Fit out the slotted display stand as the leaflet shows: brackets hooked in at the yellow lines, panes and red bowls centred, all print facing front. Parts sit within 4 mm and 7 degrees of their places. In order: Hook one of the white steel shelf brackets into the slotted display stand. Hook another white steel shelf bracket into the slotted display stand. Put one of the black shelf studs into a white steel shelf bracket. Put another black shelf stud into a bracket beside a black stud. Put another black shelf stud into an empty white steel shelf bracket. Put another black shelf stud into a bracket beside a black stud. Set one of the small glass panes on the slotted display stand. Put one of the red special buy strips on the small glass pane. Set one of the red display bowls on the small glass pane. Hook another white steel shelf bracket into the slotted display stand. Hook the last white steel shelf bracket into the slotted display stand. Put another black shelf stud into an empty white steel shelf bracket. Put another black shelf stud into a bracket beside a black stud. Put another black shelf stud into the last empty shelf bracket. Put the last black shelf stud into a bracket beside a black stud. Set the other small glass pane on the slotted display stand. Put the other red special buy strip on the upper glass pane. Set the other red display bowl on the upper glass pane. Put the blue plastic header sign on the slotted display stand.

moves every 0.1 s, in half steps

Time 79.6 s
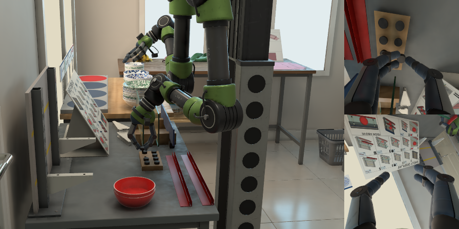C516 R454578738445553436558469425052t500465645i512534647m488534647e509595693 L473642635499600501402499481011t500516645i512489646m488488646e537592565

L442458418502462503500
L436464403501456504500
L434470394501454504500
L435472391501452504500
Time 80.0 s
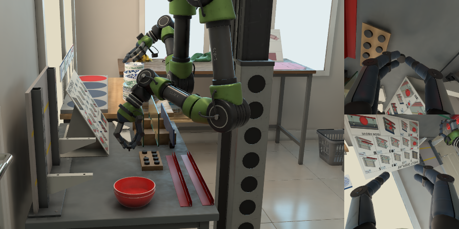C516 R454578738445553436558469425052t500465645i512534647m488534647e509595693 L462636618497600502410498456011t500516645i512489646m488488646e542592567

L435472391499452506500
L435472391499452506500
L435472391499454506500
L434474390499454506500
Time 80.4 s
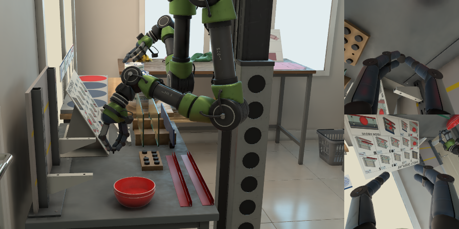C516 R454578738445553436558469425052t500465645i512534647m488534647e509595693 L450631599494600501427496432011t500516645i512489646m488488646e544592574

L434472390499452506500
L435472389499452506500
L434472387502452506500
L434472387502452506500
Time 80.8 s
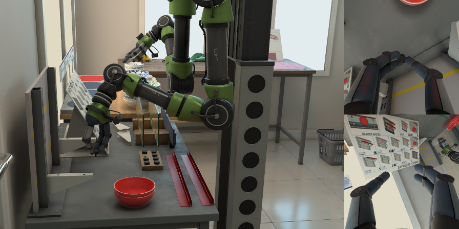C516 R453578738445553436558469425052t500465645i512534647m488534647e509595693 L440627582491600501446496416011t500516645i512489646m488488646e536594581

L435470384502452506500
L435470384499452506500
L436472383499454506500
L438476386501454504500
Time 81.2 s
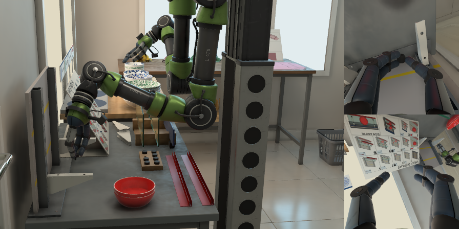C516 R453578738445553436558469425052t500465645i512534647m488534647e509595693 L427622559488599499475496403011t500516645i512489646m488488646e522594583

L444486397502458506500
L454498414502464503500
L471514444500478503500
L486524471498488501500
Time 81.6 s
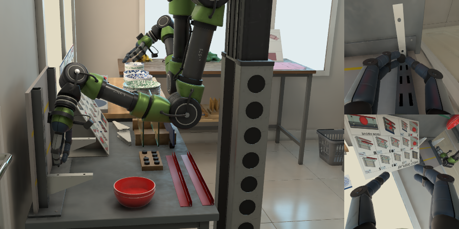C516 R453578737445553436558469425052t500465645i512534647m488534647e509595693 L419622546486599498495497400011t500516645i512489646m488488646e509593580

L497522490498496501500
hold
hold
L502500499
hold
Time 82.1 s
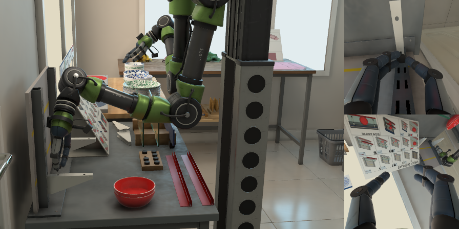C516 R453578737445553436558469425052t500465645i512534647m488534647e509595693 L419624545486599497496497400011t500516645i512489646m488488646e509593580

L502500499
L503506500
L504514502503500500500
L504520502
L503518500
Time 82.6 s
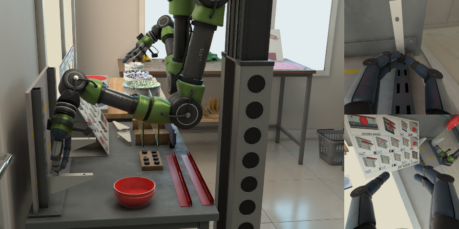C516 R453578738445553436558469425052t500465645i512534647m488534647e509595693 L419626545486599498496498400011t500516645i512489646m488488646e510593580

L502518499
L502516499
hold
hold
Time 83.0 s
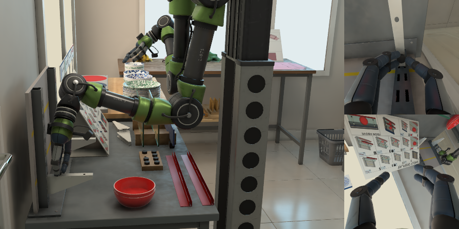C516 R453578737445553436558469425052t500465645i512534647m488534647e509595693 L419629545486599499496498400011t500516645i512489646m488488646e510593580

hold
Lt500496499i500503499
Lt500499500i500501500m500501500
Lt500501500i500499500m500499500
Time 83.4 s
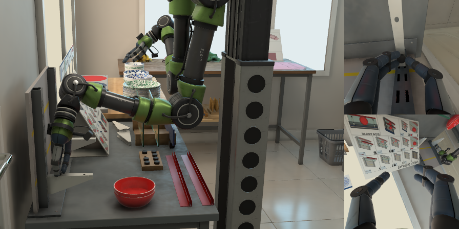C516 R453578738445553436558469425052t500465645i512534647m488534647e509595693 L419629545486599499496498400011t500517645i512488646m488488647e510593580

Lt500502500i500498500m500498500
Lt500503500i500497500m500497500
hold
Lt500501500i500497500m500497500
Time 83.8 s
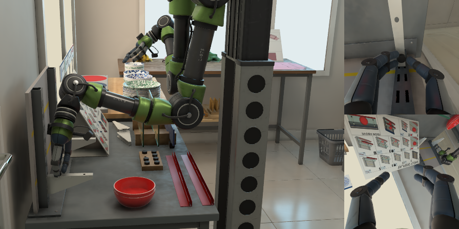C516 R453578737445553436558469425052t500465645i512534647m488534647e509595693 L419629545486599499496498400017t500519646i512486647m488486647e510593580

Lt500499500i500497500m500497500
L503496500t500498500i500498500m500498500
L504484502
L509470506
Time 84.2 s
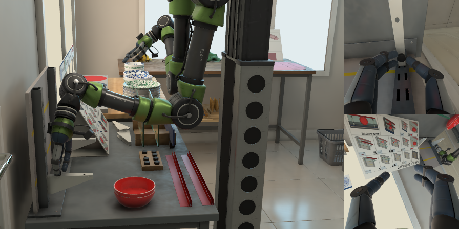C516 R453578737445553436558469425052t500465645i512534647m488534647e509595693 L420628545486599498496498400018t500518646i512483647m488483647e510593580

L518466521499506498500
L531474539499512498500
L547490567498520497500
L560502588498526497500
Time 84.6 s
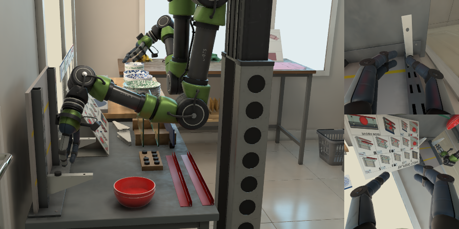C516 R453578737445553436558469425052t500465645i512534647m488534647e509595693 L425624553487599498488497401017t500518646i512483647m488483647e515594582

L568512602498530494500
L570518605498532494500
L571520607498532494500
L573522605498532494500
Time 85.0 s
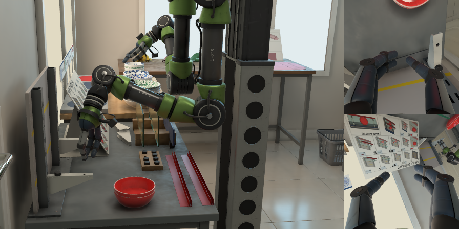C516 R453578738445553436558469425052t500465645i512534647m488534647e509595693 L437627572490600498469495405017t500518646i512483647m488483647e530594583

L574520604499532496500
L574520604501532494500
L574520604501534494500
L573522605501534494500
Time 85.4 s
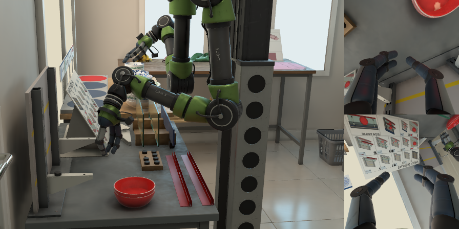C516 R453578738445553436558469425052t500465645i512534647m488534647e509595693 L450631591493600498450495413018t500518646i512483647m488483647e541593578

L574522604501534494500
L574522604501534494500
L576520603501536494500
L576520603502536493500
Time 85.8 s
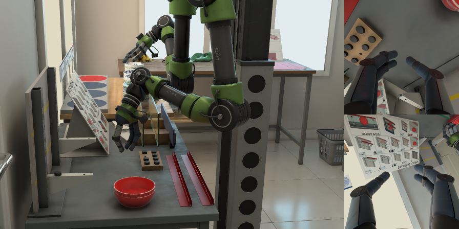C516 R454578738445553436558469425052t500465645i512534647m488534647e509595693 L463635609495600499433496426018t500518646i512483647m488483647e544592570

L576522603502536493500
L578522602502534493500
L579524603502534496500
L576526600502534496500
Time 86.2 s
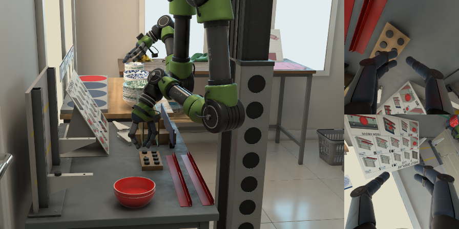C516 R453578738445553436558469425052t500465645i512534647m488534647e509595693 L476639627498600499419498441018t500518646i512483647m488483647e538592565

L568534589502530496500
L555538571501524494500
L536542545502516496500
L518538524
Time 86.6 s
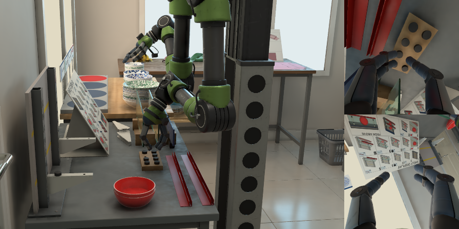C516 R454578738445553436558469425052t500465645i512534647m488534647e509595693 L485645639500600499412499453018t500518646i512483647m488483647e532593567

L506526508
hold
L502502499
hold
hold
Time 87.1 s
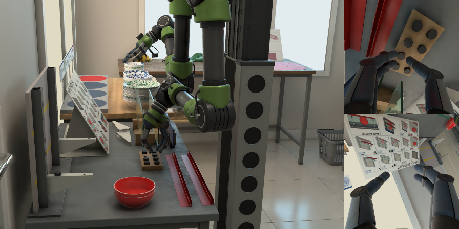C516 R454578738445553436558469425052t500465645i512534647m488534647e509595693 L486648639500600500411500454018t500518646i512483647m488483647e532593567

L500510500
L500518500
L499524498
L499520498
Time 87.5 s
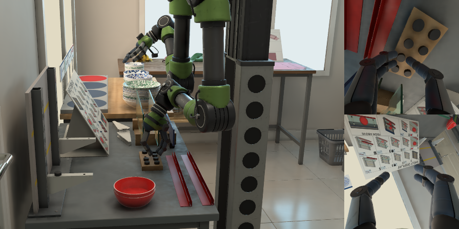C516 R454578738445553436558469425052t500465645i512534647m488534647e509595693 L485651640500600500411500454018t500518646i512483647m488483647e532593567

L500512500
hold
hold
L502504499t500496500i500504500m500504500
Lt500495500i500505500m500505500
